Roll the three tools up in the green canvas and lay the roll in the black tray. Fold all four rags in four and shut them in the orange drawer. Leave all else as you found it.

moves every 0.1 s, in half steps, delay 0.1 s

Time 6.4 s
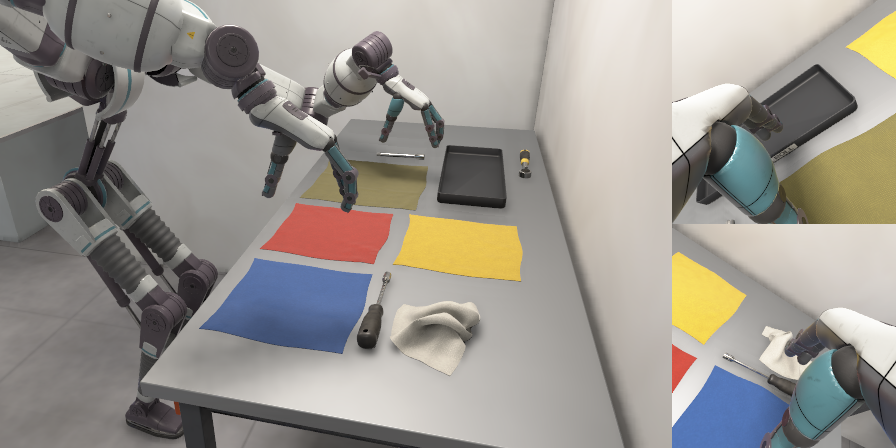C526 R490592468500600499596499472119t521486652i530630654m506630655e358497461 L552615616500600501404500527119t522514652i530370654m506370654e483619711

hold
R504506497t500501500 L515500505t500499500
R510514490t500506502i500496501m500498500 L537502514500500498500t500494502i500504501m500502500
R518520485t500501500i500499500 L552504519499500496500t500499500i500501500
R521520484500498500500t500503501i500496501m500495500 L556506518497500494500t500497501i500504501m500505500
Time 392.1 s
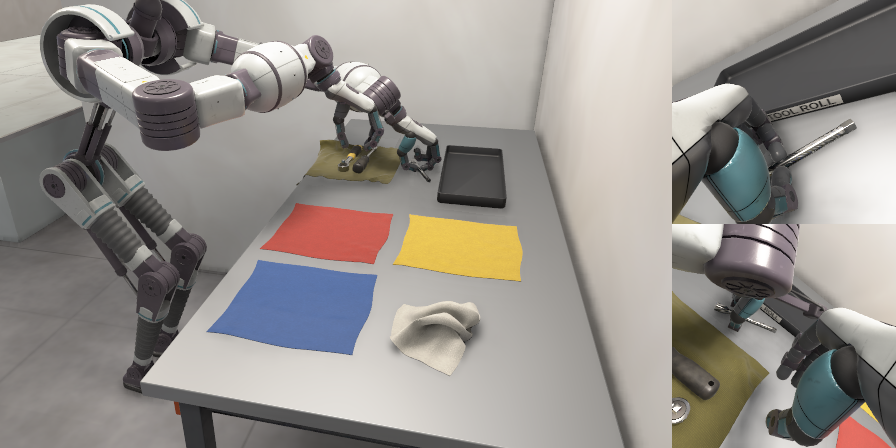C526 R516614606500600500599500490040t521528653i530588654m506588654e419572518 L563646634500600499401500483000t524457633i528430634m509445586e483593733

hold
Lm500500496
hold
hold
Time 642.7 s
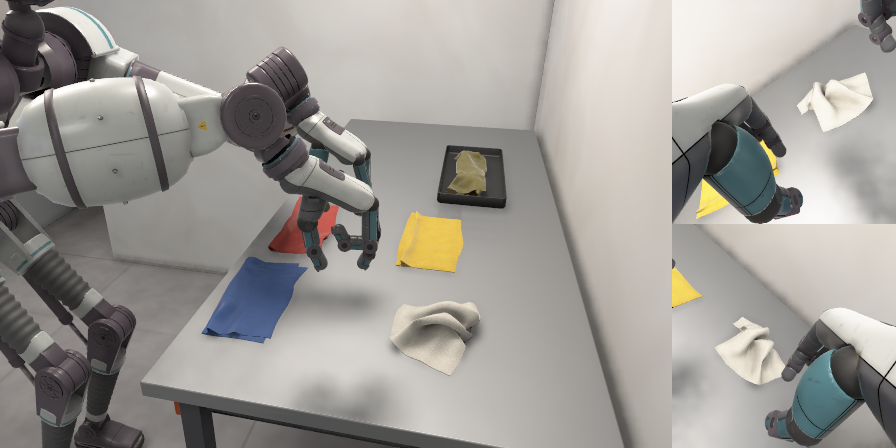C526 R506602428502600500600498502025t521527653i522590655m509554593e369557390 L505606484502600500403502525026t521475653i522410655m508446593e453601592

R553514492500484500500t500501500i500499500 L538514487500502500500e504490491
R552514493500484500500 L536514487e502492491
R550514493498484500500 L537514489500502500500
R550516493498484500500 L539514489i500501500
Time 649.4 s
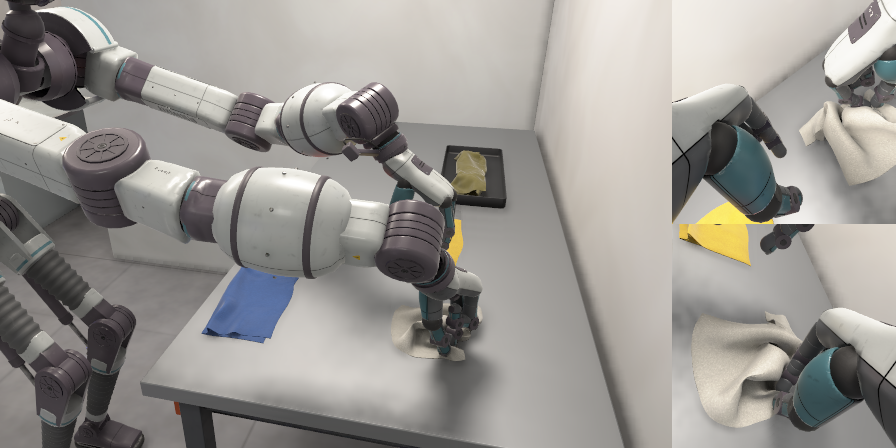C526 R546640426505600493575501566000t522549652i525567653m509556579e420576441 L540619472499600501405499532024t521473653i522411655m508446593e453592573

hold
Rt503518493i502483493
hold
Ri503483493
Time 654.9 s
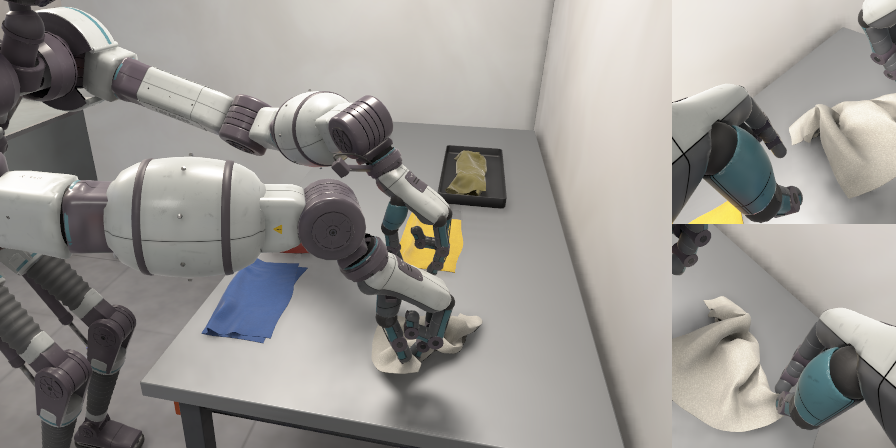C526 R528629409500600500600500501000t518550651i525566653m509556579e389568403 L536623460498600501406498535024t521473653i522411655m508446593e451591564

R500500500502482500500 L486520466500504500500e502480487
R502500500502482500500 L488518470500504498500e504476491
R500502500500484500500 L489520474500504500500e502480491
R500502500500490500500 L492520479498504500500e503486493
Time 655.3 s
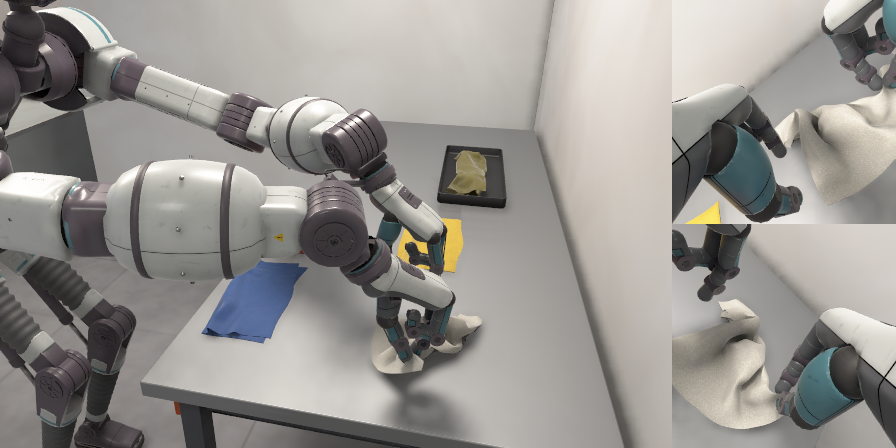C526 R529629409500600501599500514000t518550651i525566653m509556579e390569404 L533627453499600501407498538024t521473653i522411655m508446593e451588561

L495520483498504500500e499492494
L496522487e499496494
L496526489e499496494
L496528491e501494496
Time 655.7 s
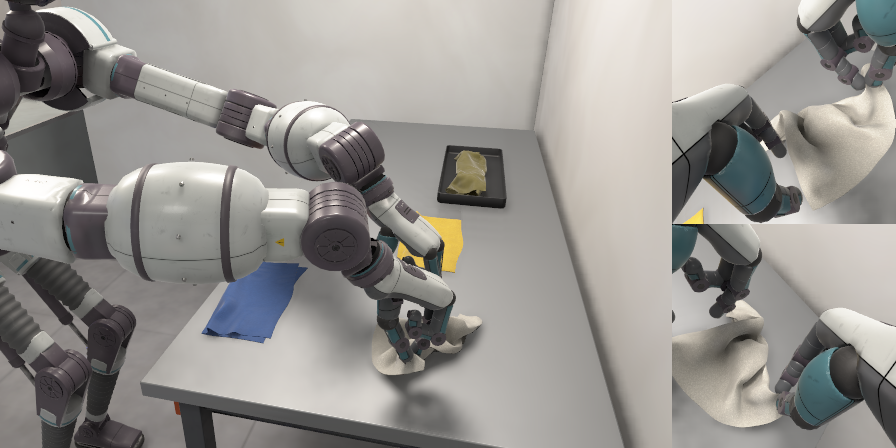C526 R529629409500600501598500518000t518550651i525566653m509556579e391569405 L532631449499600501408498540024t521473653i522411655m508446593e451586559

L498526490e501488496
L499526494e502490498
L499522496e502494500
L500518498e502494500
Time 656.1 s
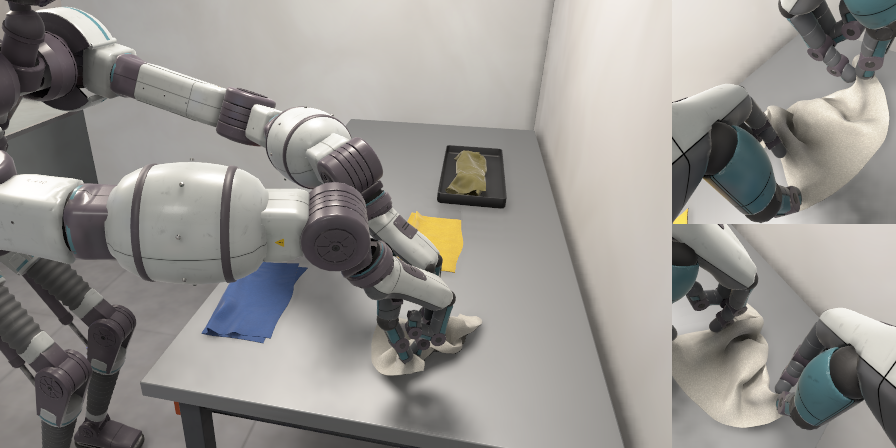C526 R529629409500600501598500518000t518550651i525566653m509556579e391569405 L531637447499600501408498540024t521473653i522411655m508446593e451584558

L500514500e502494502
R500498500 L500510500e502492502
L498512500e502494502
L500510500e502492502
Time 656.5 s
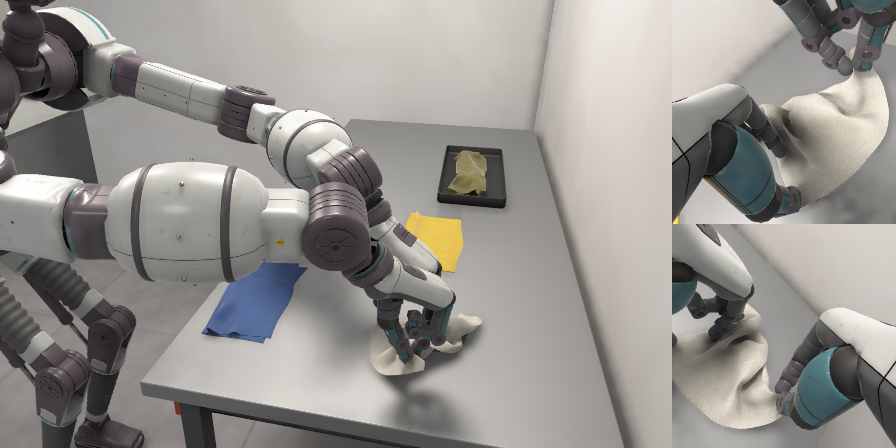C526 R529629409500600501598500518000t518550651i525566653m509556579e391569405 L531640447499600501408499540024t521473653i522411655m508446593e451583558

L500512500e502492500
hold
hold
hold
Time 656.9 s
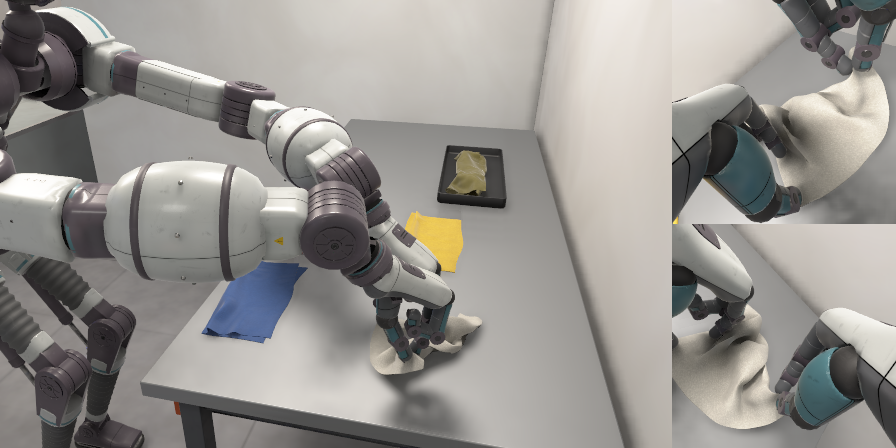C526 R528629409500600501598500518000t518550651i525566653m509556579e391569405 L531640447500600500408500540024t521473653i522411655m508446593e452581558

hold
Li500501500
R504502497
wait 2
R502502500
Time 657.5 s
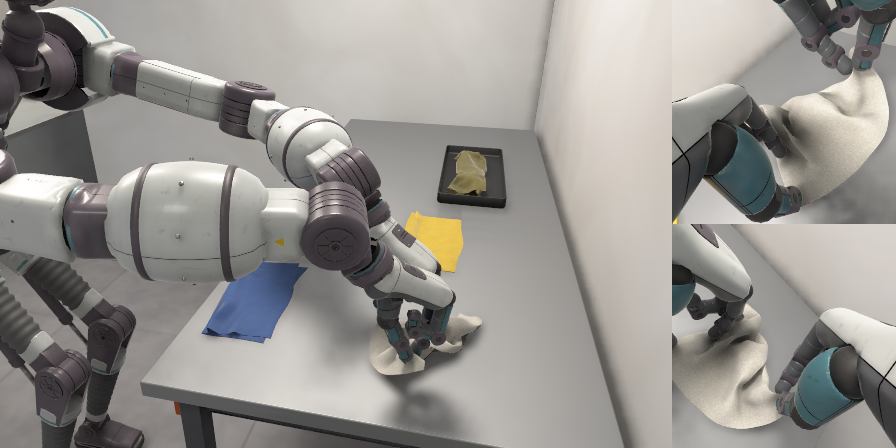C526 R529629409500600501598500518000t518550651i525566653m509556579e391569405 L531640447500600500408500540024t521473653i522412655m508446593e452581559

hold
Lt500499500i500502500
L500512500t500497500i500503500
Lt501488498i502512498m500500497
L500512500t502480495i503521495m500501496
Lt502479495i504522494m500500496
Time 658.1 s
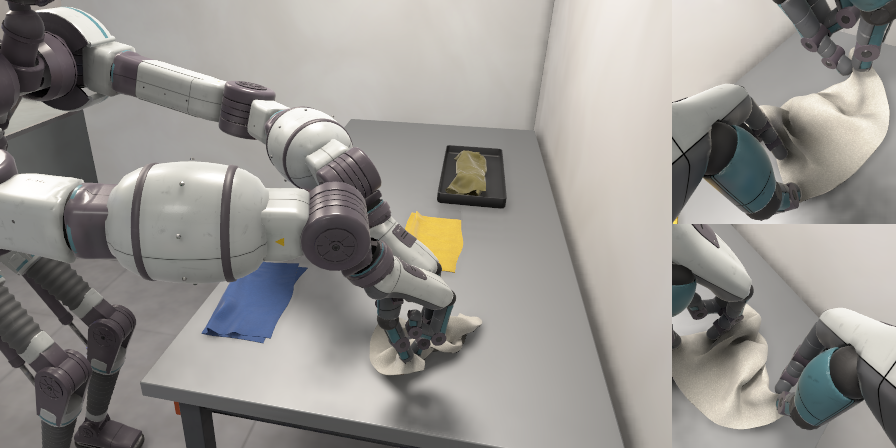C526 R529629409500600501598500518000t518550651i525566653m509556579e391569405 L532640447500600500408500540013t522466652i523418654m509446591e452581558

Lt501487497i502513497m500500496
L502504500t500497501i500501501m500500496
Lt499502502i499497502m500500496
Lt499503502i499496502m500500496
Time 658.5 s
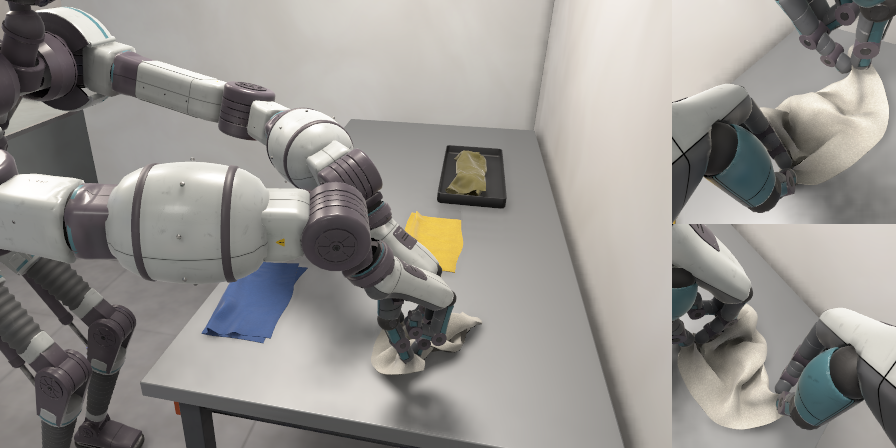C526 R529629409500600501598500518000t518550651i525566653m509556579e391569405 L532641447499600501408499540000t523453650i525432651m509446586e452581558

Lt499504502i499496502m500500496
Lt499504501i499496502m500500498
Lt499507501i499493502m500500503
Lt499510502i498489502m500500509
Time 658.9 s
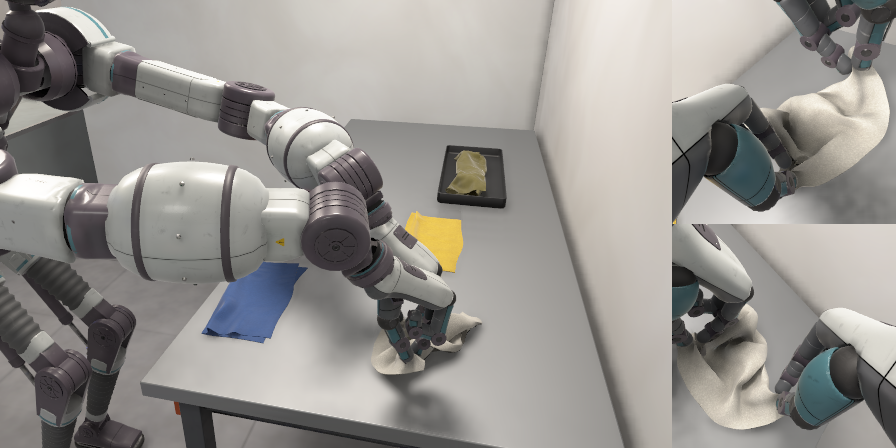C526 R529629409500600501598500518000t518550651i525566653m509556579e391569405 L532641447499600501408499540000t522456651i525430652m509446582e451581558

L502508500t499510502i498488502
Lt500508501i498488502m500499506
Lt500506501i498491502m500500503
Lt501505501i499492502m500500502
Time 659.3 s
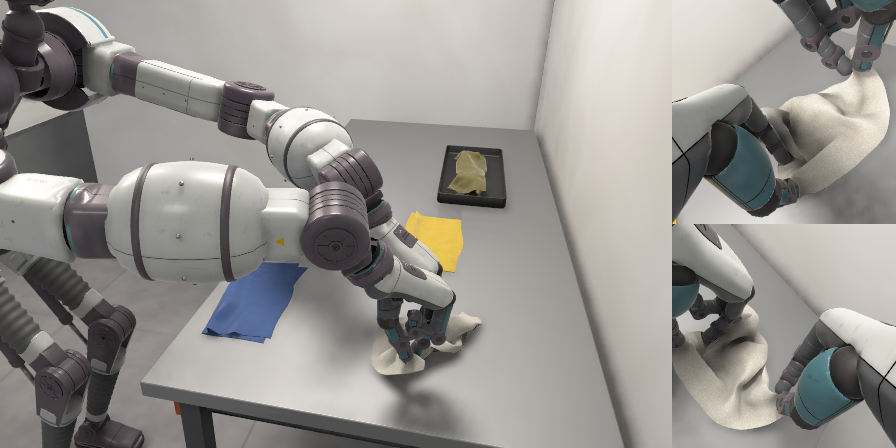C526 R529629409500600501598500518000t518550651i525566653m509556579e391569405 L532640447499600500408499540012t521466653i523421654m509446591e451581557

Li499492502
Lt500497500i499498501
Lt500491498i500504499m500500499
L504512501t500487497i501509498m500500496
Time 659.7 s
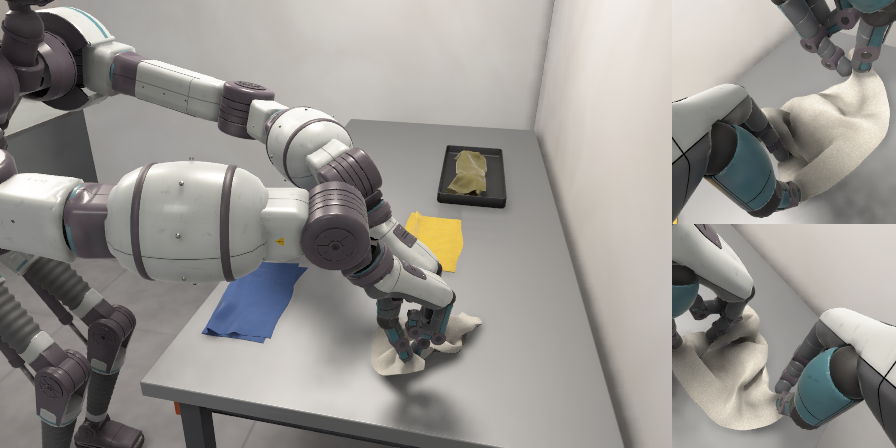C526 R529629409500600501598500518000t518550651i525566653m509556579e391569405 L532640447499600500408499540015t521467654i523418655m509446593e451581558

Lt501489498i502510498
Lt501487497i502512497m500500496
Lt501485495i502514495m500500496
L500508500t501486495i502513495m500500496
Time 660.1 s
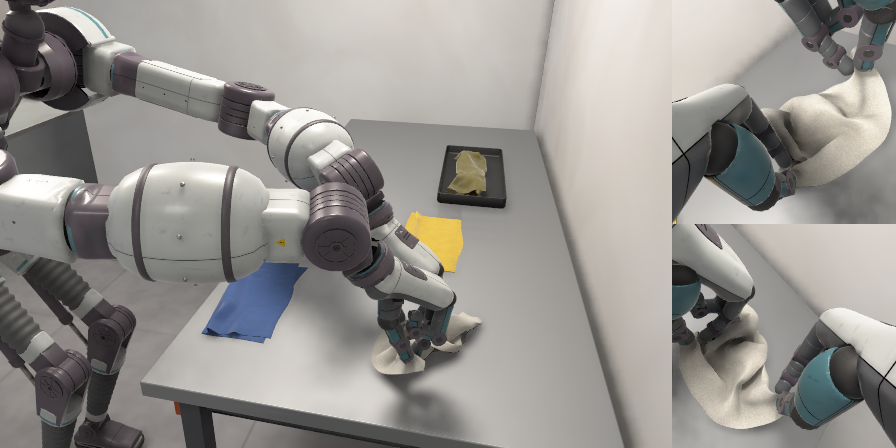C526 R529629409500600501598500518000t518550651i525566653m509556579e391569405 L532641447499600500408499540000t522452650i525431652m509446588e451581557

Lt501490497i502509497m500500496
L502506498t501488496i502511496m500500496
Lt501487496i502512496m500500496
L502506498t501486495i502513495m500500496
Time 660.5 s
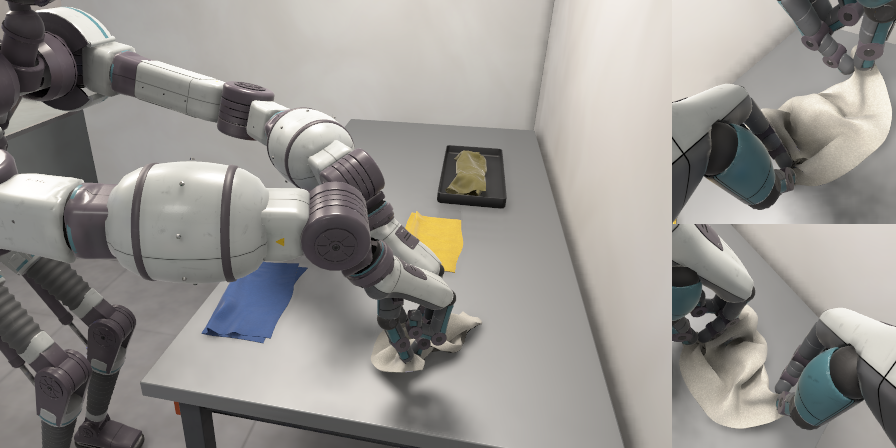C526 R529629409500600501598500518000t518550651i525566653m509556579e391569405 L532641447499600501408499540000t523451650i525432652m509446583e451581557

L504506497m500499497
L506506497t501485495i502514495
Lm500499499
hold
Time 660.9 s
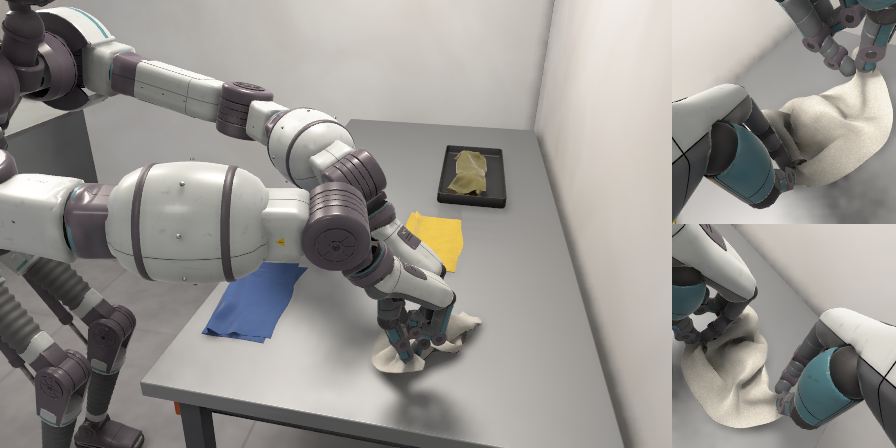C526 R529629409500600501598500518000t518550651i525566653m509556579e391569405 L533641446499600501408499540000t522451651i525432652m509445579e451581556

L500508500t502484494i503515494
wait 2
L500504500
L500500500
L500496500e502490502
L500492500t501484494e504484501
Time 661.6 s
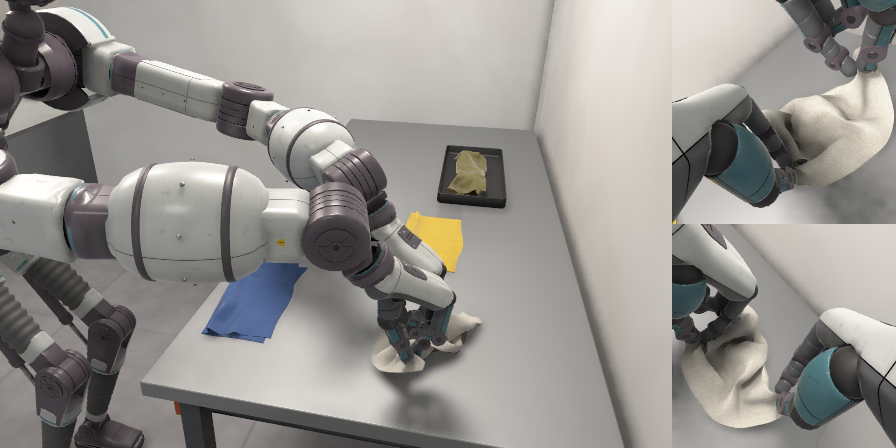C526 R529629409500600501598500518000t518550651i525566653m509556579e391569405 L533641446499600501408499540000t523451651i526432653m509445579e451580556

L500488500e505480503
L498488500i502516494e505482503
L500486502t501484494e503486506
L501486504
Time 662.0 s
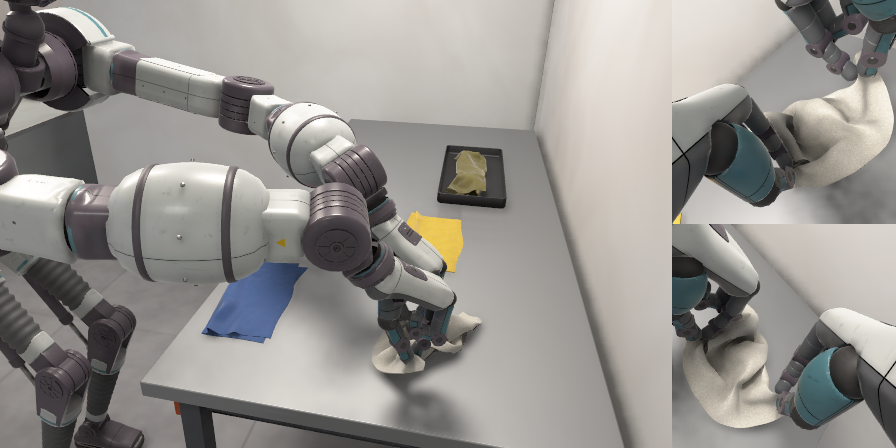C526 R529629409500600501598500518000t518550651i525566653m509556579e391569405 L533639446499600501408499540000t523450651i526432653m509445579e452577557

R500502500500506500500 L501486504500498500500i502517493
R498500500500510500500 L501484504t502484494
R498496500500512500500 L499484508500496500500i503517493
R496494503500514500500 L500482510500496500500
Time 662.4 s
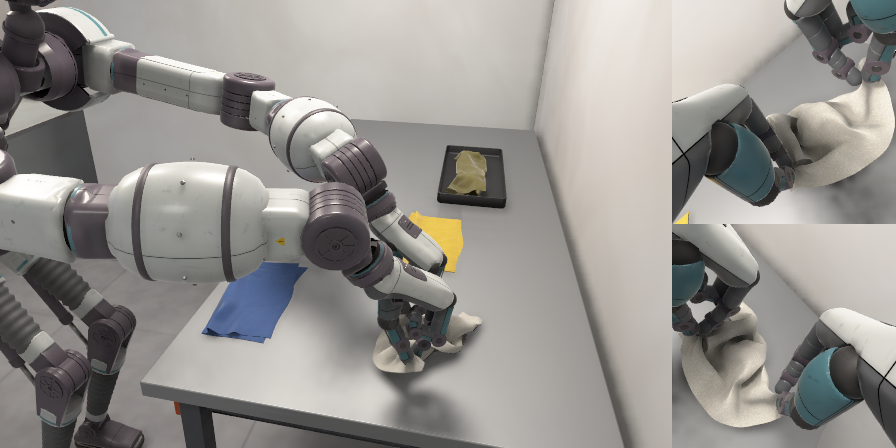C526 R529629409500600501599500515000t518550651i525566653m509556579e390569404 L533636447499600501408499539000t522449651i525432653m509445579e452575558

R496494503498514500500 L501484514500496500500
R496496501498514500500 L503482514500496500500
R494494501500514500500 L501480516500496500500
R494492501500514500500 L501480518500496498500
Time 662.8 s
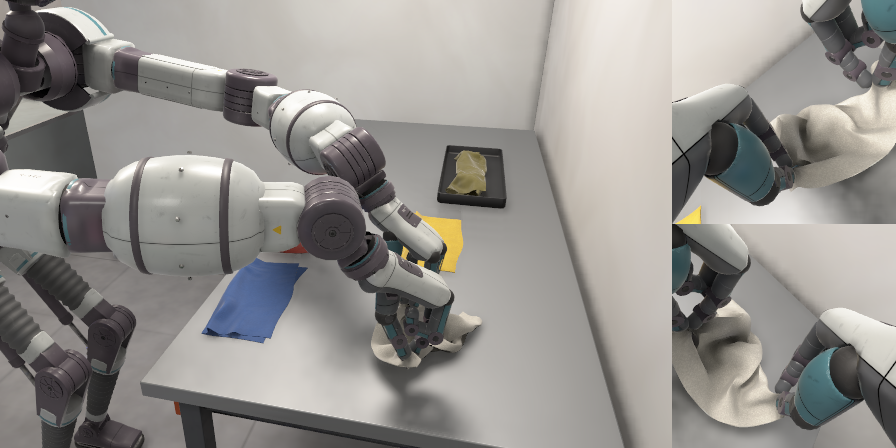C526 R528628409500600500600500505000t518550651i525566653m509556579e389567403 L533632450499600500407499536000t522449651i525432653m509445579e454574561

R494490501500512500500 L502478520500496498500
R494490503500512500500 L504478520
L502486512
L501496506
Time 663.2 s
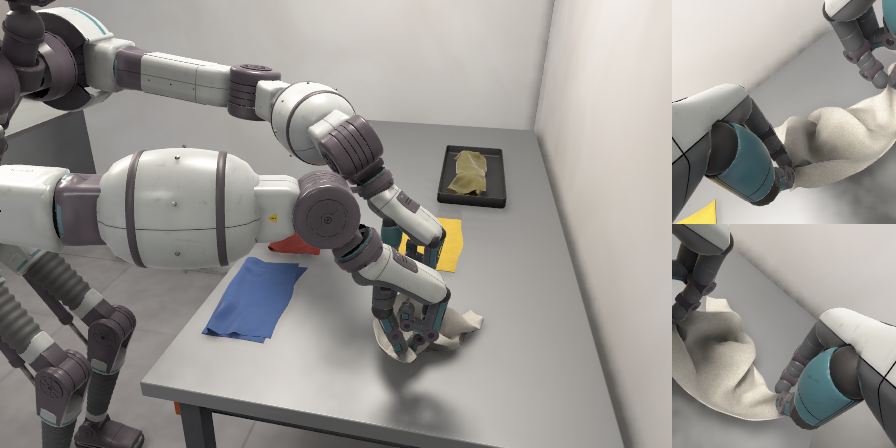C526 R527626410500600500600500495000t518550651i525566653m509556579e387566402 L534627454500600500406500534000t522449651i525432653m509445579e456572565

hold
hold
L500500498500498500500
hold
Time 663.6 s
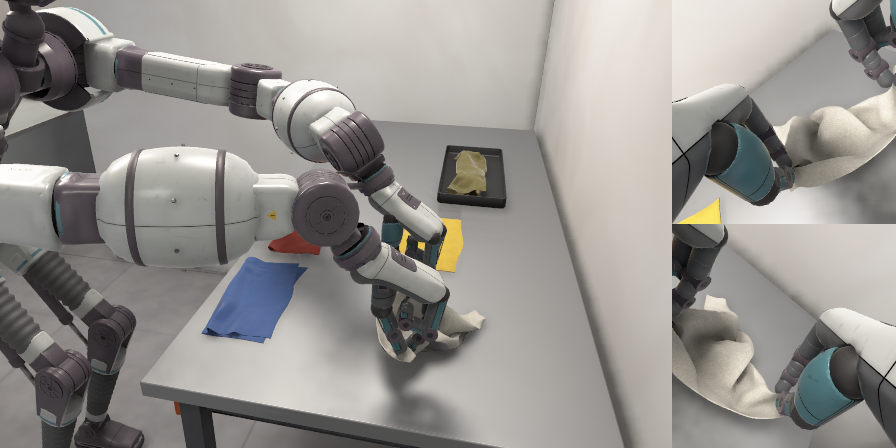C526 R527626410500600500600500494000t518550651i525566653m509556579e387565401 L534627454500600500406500534000t522449651i525432653m509445579e456572566

R498498502e498492498
R498498502
hold
hold
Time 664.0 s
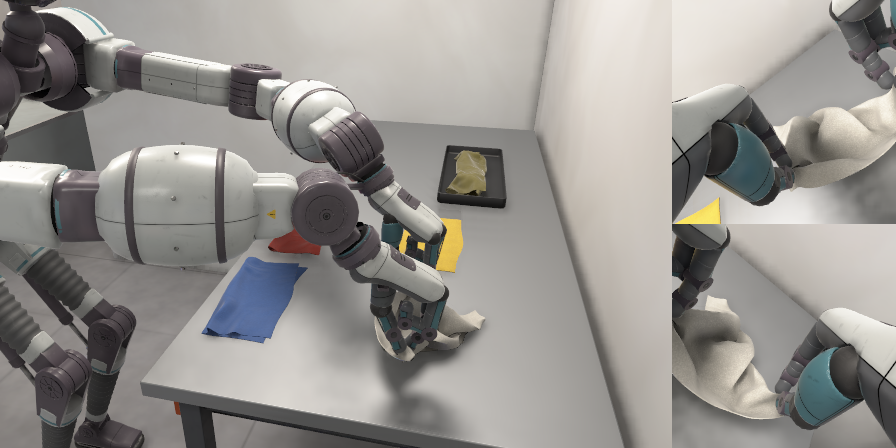C526 R526626410500600500600500494000t518550651i525566653m509556579e387564401 L534627454500600500406500533000t522449651i525432653m509445579e456572566

hold
R496492501500502500500 L499490504
R492482503500504500500 L498480509500498500500
R491474504500506500500 L496474509
R491474506500506500500 L494476509500498500500
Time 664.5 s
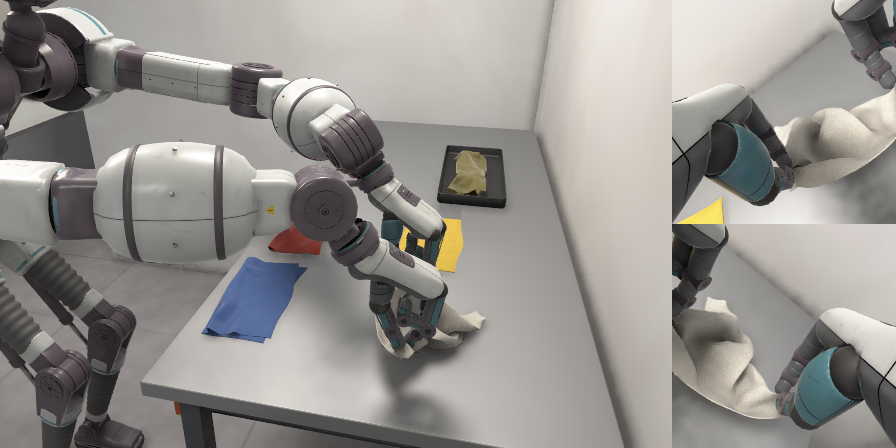C526 R526624410500600500600500493000t518550651i525566653m509556579e386563401 L534625455500600500405500533000t522449651i525432653m509445579e456571567

R491476506500506500500 L496478509500496500500
R493478505 L498478509
R492476503500504502500 L496478509500498502500
R491476504500504502500 L494476509500498502500
